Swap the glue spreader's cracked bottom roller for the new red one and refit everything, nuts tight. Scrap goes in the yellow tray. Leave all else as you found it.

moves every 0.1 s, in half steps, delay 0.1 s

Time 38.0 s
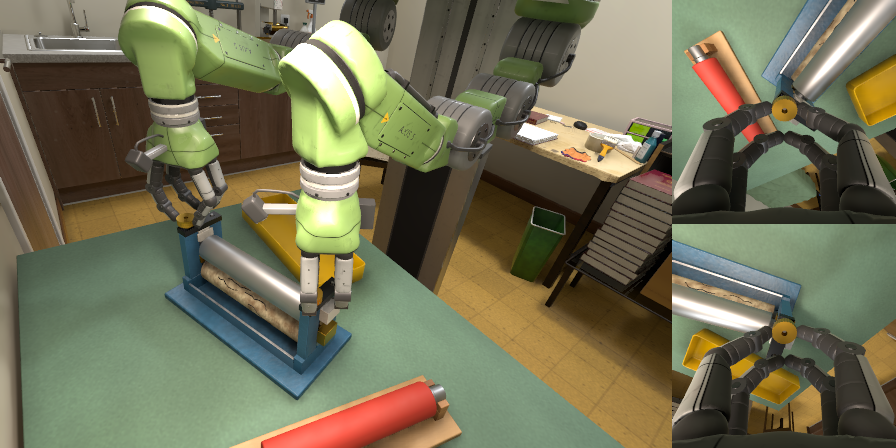C533 R452573371502600506407500536026t518480647i518522647m482508643r482493643e487524434 L505574330507600500509500600025t518521647i518480647m482493643r482508643e551536385

R512498492500612500500t500495500i500505500m500508501r500492501 L494496490500612502500t500505500i500495500m500492501r500508501
R510498490500614500500t500494499m500512502r500487502 L492498492500612500500t500503500i500495500m500487503r500512503
R508498490498612500500t500497500i500501500m500512503r500487503 L490498496498612500500i500498500m500487503r500512503
R504498488498612500500m500509502r500490502 L488498498498612500500m500490502r500509502
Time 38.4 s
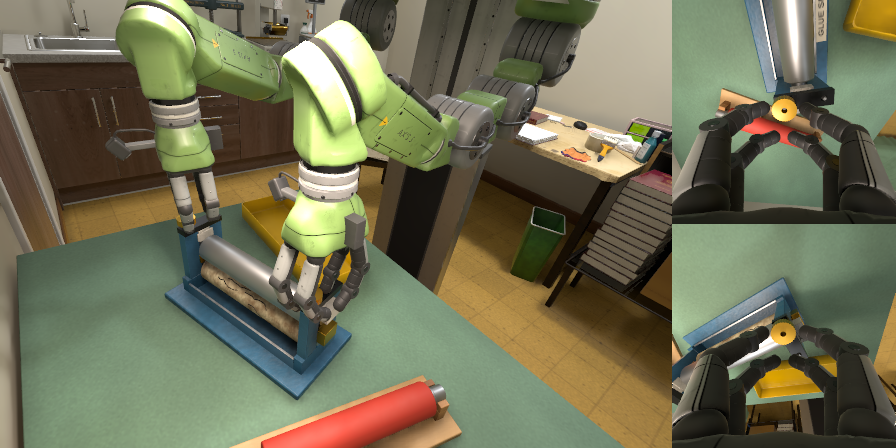C533 R454574368506600503462500593035t518475647i518526647m482515644r482486644e487529433 L504574327504600495579500562034t518525647i518475647m482486644r482515644e551535385

R502498488500612500500t500501500 L488498500500612500500m500494501r500506501
R498496488500612500500m500503501r500497501 L488498504500612500500
R496498490500614500500 L488496506500612500500m500498501r500502501
R492498494500614500500 L488498510500612500500
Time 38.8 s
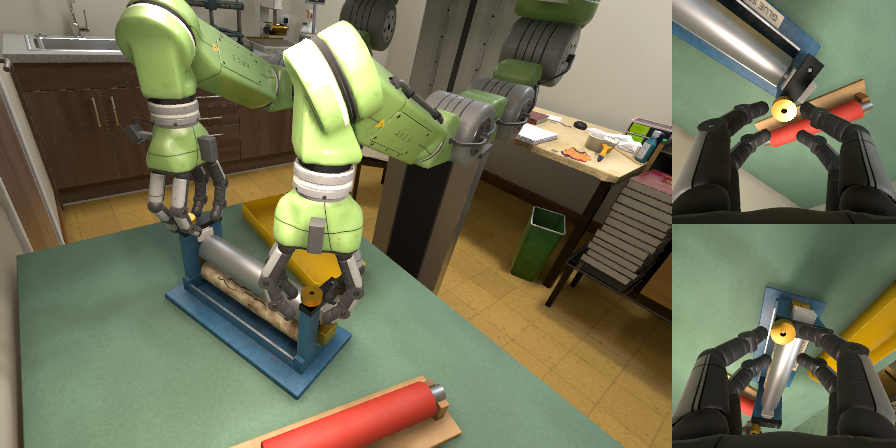C533 R454573365506600497542500591034t518475647i518525647m482523646r482476646e486534432 L500574326499600493599500484034t518525647i518475647m482476646r482524646e551534385

R490498496500612500500m500501500 L490498514500612500500
R488498498500612500500e498504496 L494498516500614500500e506460506
R488496500498612500500e498502496 L494496518500614502500
R488496504498614500500 L498498518500612502500
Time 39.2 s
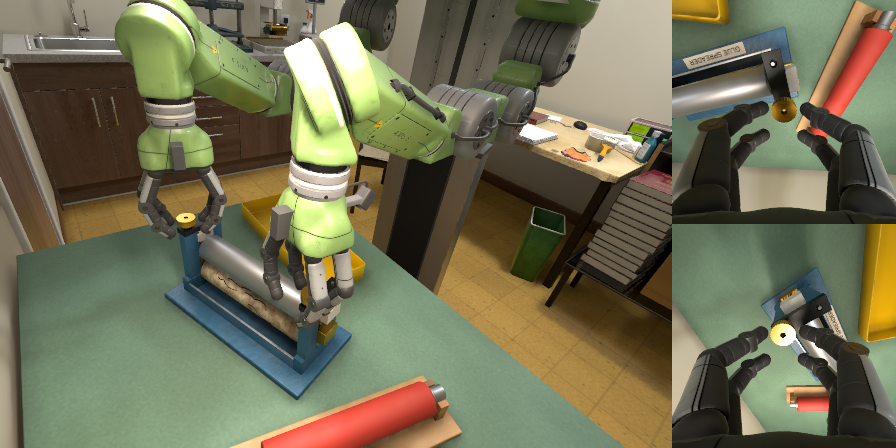C533 R451574362502600494595500530034t518475647i518525647m482525647r482475647e486537431 L498574328495600496555500416034t518525647i518475647m482475647r482525647e552529386

R488500508500612500500 L502500518500612500500
R488498508500612500500e498498498 L504498518500612500500e500484498
R488498512500612500500e498498496 L506498518498612500500e498496498
R490498516500614500500e498498498 L510498518500612500500e498500498
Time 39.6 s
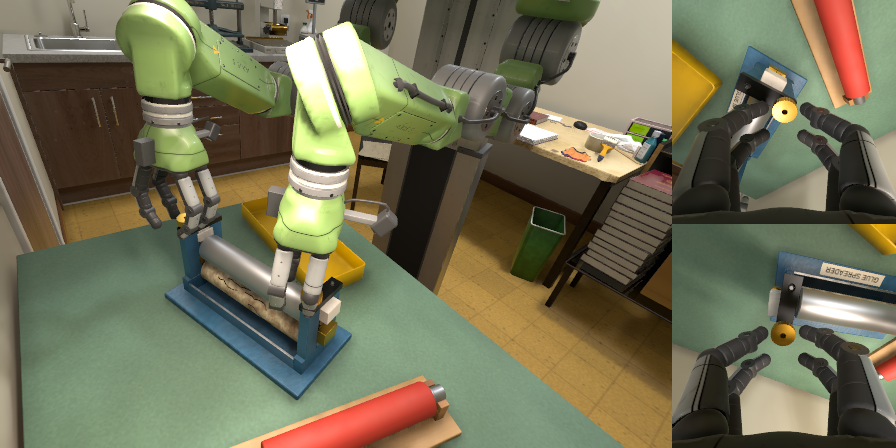C533 R449573363497600493591500460034t518475647i518525647m482525647r482475647e486537431 L497574331493600501486500401034t518525647i518475647m482475647r482525647e553524387

R494496518500614500500e500496498 L514498516500612500500e498496496
R497496520500612500500 L516496512500612500500e500490498
R499498520500612500500e498496498 L518498510500614500500e498494496
R503498520500612500500 L518498506500614500500e496496496
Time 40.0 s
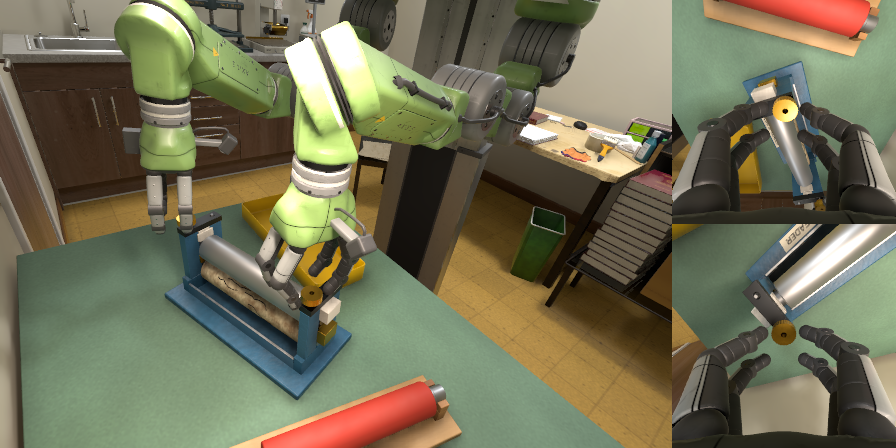C533 R446573366493600498522500402034t518475647i518525647m482525647r482475647e485538431 L499574334497600506412500452034t518525647i518475647m482475647r482525647e553524387

R505496520500612500500e500496498 L518498504500614500500e498496496
R510500518500612500500e498496498 L518498500500612500500e498498496
R512498518500614500500e500492498 L518498496500612500500e498492496
R516498516500612500500 L516500494500614500500
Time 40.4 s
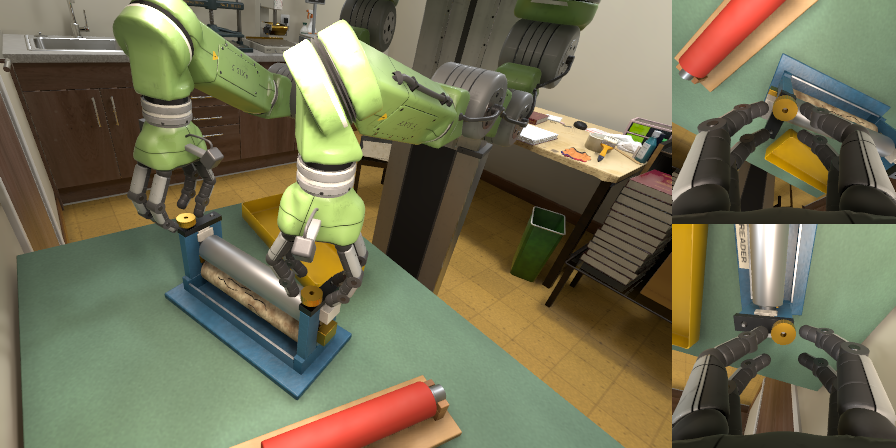C533 R446573369494600504443500418034t518475647i518525647m482525647r482475647e485538430 L503574334502600507405500532034t518525647i518475647m482475647r482525647e553524387

R518496514500604500500 L514498494500606500500
R514496510500566500500 L508498498500566500500e498498498
R506496508500526500500 L504498502500524500500
L502500502500504500500
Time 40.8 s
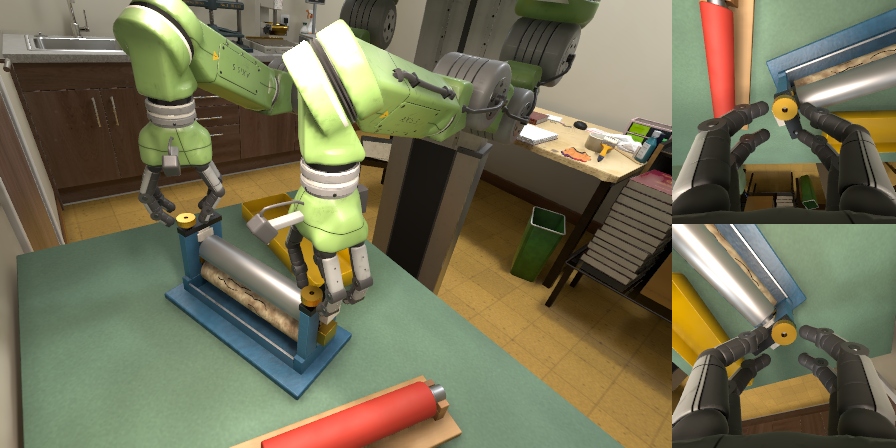C533 R449573371498600507404500473034t518475647i518525647m482525647r482475647e486536431 L505574333506600504448500585034t518525647i518475647m482475647r482525647e553521387

hold
Rt500503500i500496500m500497500r500503500 Lt500496500i500503500m500503500r500497500
R504498504500496500500t500505500i500494500m500495500r500505500 L504498504500498500500t500494500i500505500m500505500r500495500
R504498506500494500500t500505500i500494500m500495500r500505500 L504498506500496500500t500494500i500505500m500505500r500495500
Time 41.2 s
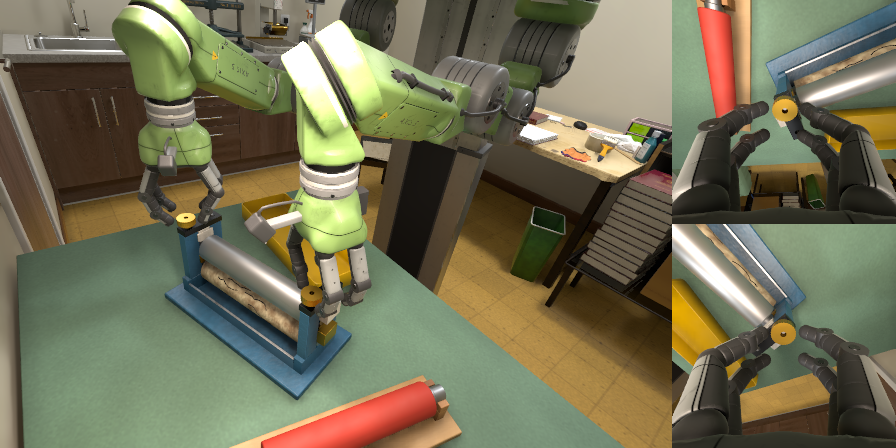C533 R449574371498600507403500476033t518476647i518524647m482524647r482476647e486535431 L505574332506600504449500586033t518524647i518475647m482476647r482524647e553521387

R502496506500490500500t500505500i500494500m500495500r500505500 L502498506500490500500t500494500i500505500m500505500r500495500
R500496504500478500500t500505500i500499499m500495500r500505500 L500498506500478500500t500499499i500505500m500505500r500495500
R496498500500444500500t500508497i500487495m500490496r500510496 L498498508500442500500t500492497i500509497m500508497r500492497
R492498498500408500500t500521490i500468484m500473486r500527486 L494498510500408500500t500481492i500525489m500522490r500477490
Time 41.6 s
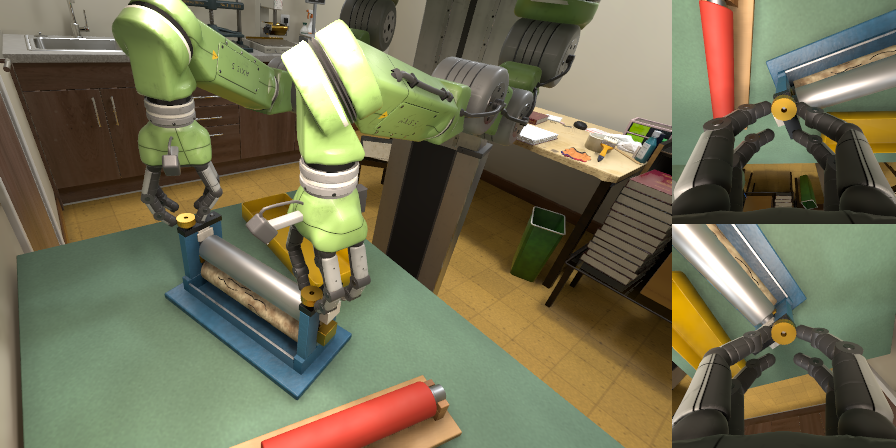C533 R449573371498600507406500467024t518480647i518521648m482518647r482482647e486535431 L505574333506600504442500582025t518520648i518479647m482482647r482518647e553522387

R492496496498392500500t500530484i500457474m500463477r500537477 L490498510500392500500t500472486i500536480m500532481r500468481
R492496492498390500500t500526487i500461478m500476486r500524486 L488498508498390500500t501473487i500533482m500524486r500476486
R496496490500388502500t500523489i500464481m500482490r500518490 L488496506498388500500t501476489i500530485m500516492r500484492
R500494488500388502500t500522490i500466483m500484492r500516492 L488496502500388500500t501478490i500529486m500514493r500486493
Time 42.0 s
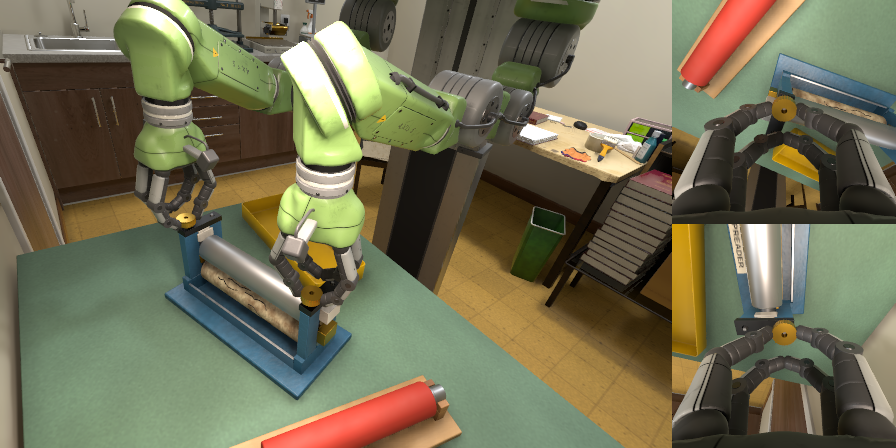C533 R446574369494600503452500413021t519482646i518519646m482505641r482495641e486535432 L502574335502600507403500523021t518518646i518481646m482495641r482505641e552527387

R502496488500388500500t500520490i500468484m500485492r500515492 L490496498500388500500t500479491i500528487m500513494r500487494
R506496488500390500500t500520491i500469485m500486493r500514493 L492496496498388500500t500480491i500527488m500512494r500488494
R510496490500388500500t500519492i500470486m500487494r500513494 L492496492498388500500i500526488m500511494r500489494
R512496492500388500500m500488494r500512494 L494496490500388500500t500481492i500525489m500511495
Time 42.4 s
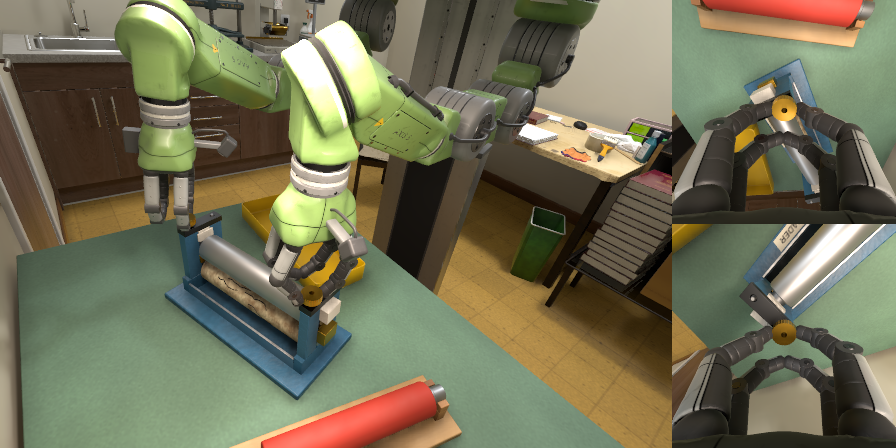C533 R446574365493600498531500405021t519482646i518519646m482505641r482495641e486534432 L498574334496600506417500444021t518518647i518481646m482494641r482505642e551533386

R514496492500388500500t499518492i500471487 L498496488500388502500m500510495r500490495
R518496496500388500500i500472487m500489494r500511494e502460504 L502496488500388500500i500525489e498510496
R520496499500388500500i500473488m500489495 L504496488500388500500i500524489
R520496501500390500500t500517493r500510495 L506496488500388500500t501482492r500491495
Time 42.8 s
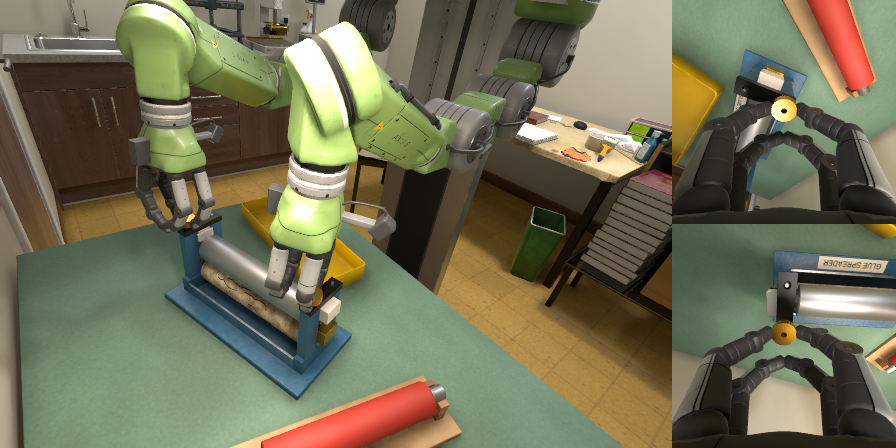C533 R448574363497600494591500458021t518482646i518519647m482506641r482495641e487530433 L496574331493600502484500401021t518518647i518481646m482494642r482505642e551536384

R520496505500390500500 L510496490500388500500
R520496509500388500500 L514496490500388500500
R518496512500388500500 L516496492500388500500
R516496514500388500500e498490496 L518496496500388500500e498498498
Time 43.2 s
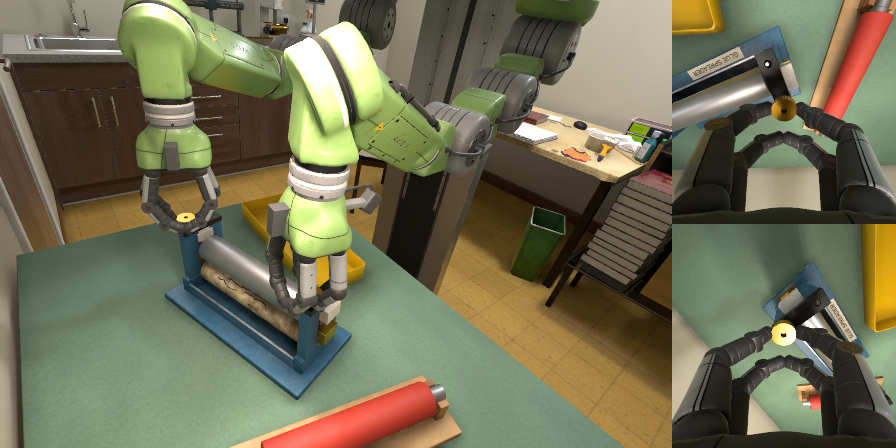C533 R452574362503600494593500538021t518482646i518519646m482506642r482495642e487525434 L497574327494600496562501421021t518518646i518481646m482494642r482506642e551538384

R514496516500388500500i500475489m500490495e496498496 L518496500500388500500i500526489r500489495e496500498
R512496518500388500500e498496496 L520496503500388498500e496496498
R507496520500388500500e498494496 L520496507500388498500e494492498
R505496520500388500500t500517493m500491496r500509496e498496496 L520496509500388500500e500494498
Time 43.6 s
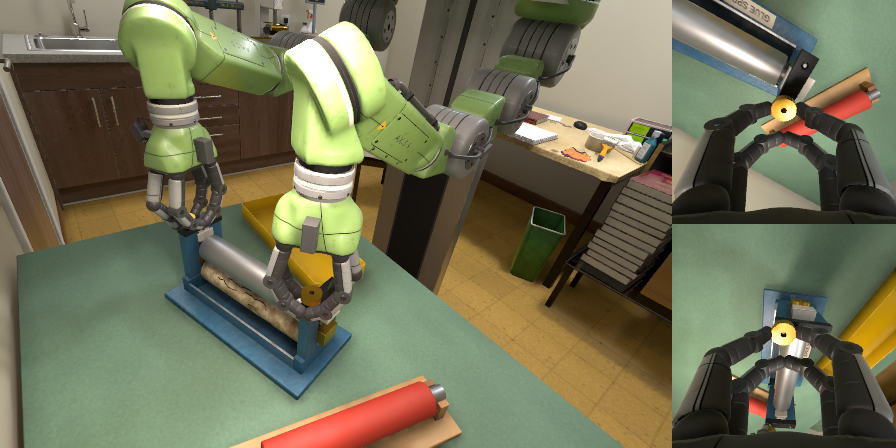C533 R454574365506600497535500594021t518482646i518519646m482506642r482495642e487524434 L501574326499600493600500492021t519518646i518481646m482494642r482505642e550538384

R501496520500388500500e498494496 L518496512500388500500e498496500
R499496520500388502500e498488496 L516496514500390500500
R496496518500388500500i500476490e498492496 L514496516500390500500e498494498
R494496516500388500500e496496494 L512496518500388500500e500490498
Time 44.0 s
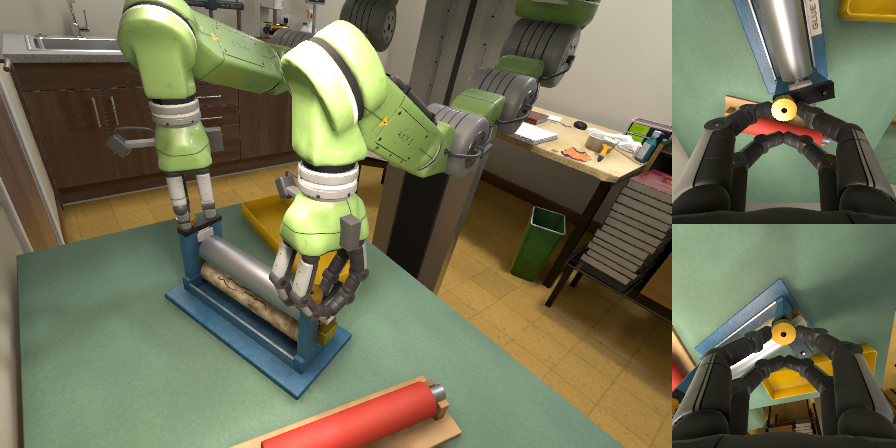C533 R454573368506600503456500590021t519482646i518519647m482506642r482494642e487523434 L504574327505600495574500567021t519518646i518481646m482494642r482505642e550538384

R490496514500388500500 L509496520500388500500t500480492i500525488m500511494r500489494
R490498512500396502500 L507496520500396500500t500479491i501525488m500512494r500488493
R494496508500434502500t500516493m500492496r500508496e498502496 L506496516500434500500t500477490i501526487m500513493r500487493
R500496506500474500500e498510494 L504496510500474500500
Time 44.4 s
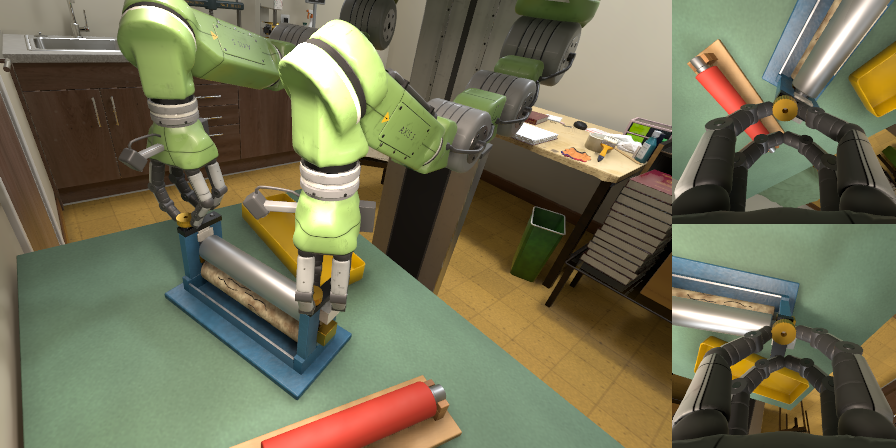C533 R452573371502600506405500531021t519482646i518519647m482506642r482494642e488520435 L505574330507600500504500600021t519519647i518482646m482494641r482505642e551536385

Lt500478491
Li501526487
Rt499512495i500481493m500494497r500506497 Lt500484494i501520491m500510495r500490495
R504498504500506500500t500504499i500493498m500498499r500502499 L504496504500506502500t500494499i500507498m500503499r500497499
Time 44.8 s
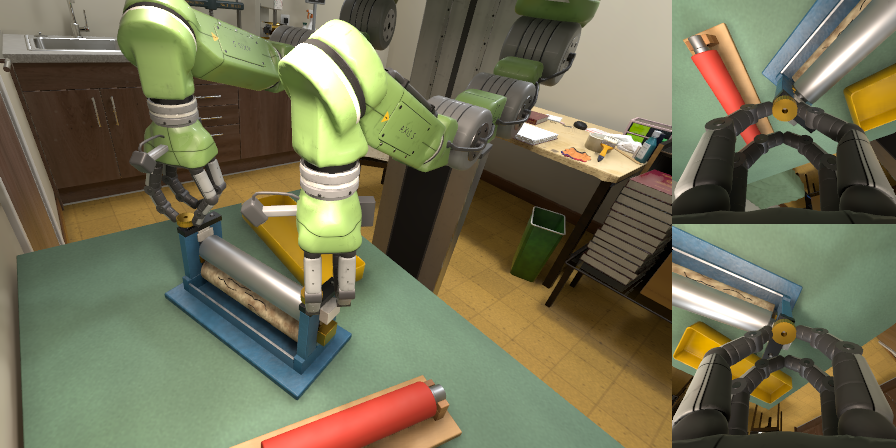C533 R451573371501600507402500520021t519482646i518519647m482506642r482494642e487522434 L505574330507600501492500600021t518519647i518482646m482494641r482505642e551535385

R504498504500516500500t500499500i500501500m500501500r500499500 L504496502500516502500t500501500i500500501m500499500r500501500
R510498502500552500500t500499500i500501500m500501500r500499500 L502496498500550500500t500501500i500499500m500499500r500501500
R514498498498590500500t500498500i500501500m500502500r500498500 L500498494500588500500t500501500i500499500m500498500r500501500
R514498494498610500500t500498500i500502500m500502500r500498500 L498498490500606500500t500502499i500498499m500498500r500502500
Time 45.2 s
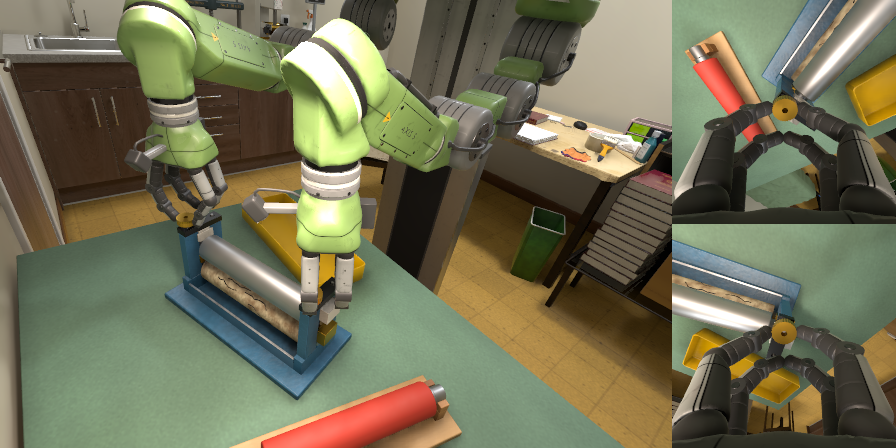C533 R452573371502600507407500536026t519480647i518521647m482508642r482493642e487523434 L505574330507600500508500600025t518521647i518480647m482493642r482507642e551535385

R512500492500614500500t500495499i500505499m500508501r500492501 L496498490498610500500t500505499i500496499m500492501r500508501
R510498490500612500500t500495500i500504500m500512503r500487503 L494498492498608500500i500495500m500488503r500513503
R508498490500612500500t500498500i500502499m500512503r500487503 L492500496500608500500t500502500i500497500m500488503r500513503
R504498488500612500500m500509503r500490503 L490496498500608500500m500491503r500510503
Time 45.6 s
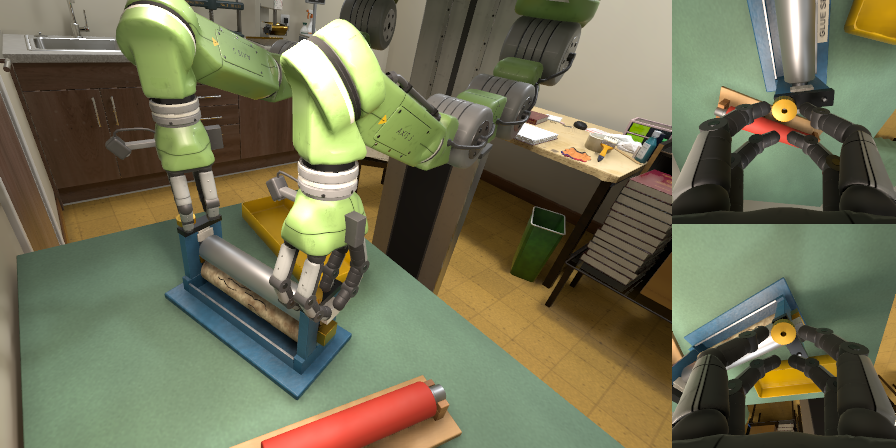C533 R454573368506600502462500593034t519475646i518525647m482514643r482486643e487529433 L504574327505600495577500564033t518525646i518476646m482486643r482514643e551535385

R502498488500612500500m500506502 L488496500500608500500m500494502r500506502
R498496488500612500500r500497501 L488498502500608500500
R494498490500612500500 L488498506500608500500
R492498492498612500500m500501500 L490498508500608500500m500499500r500501500
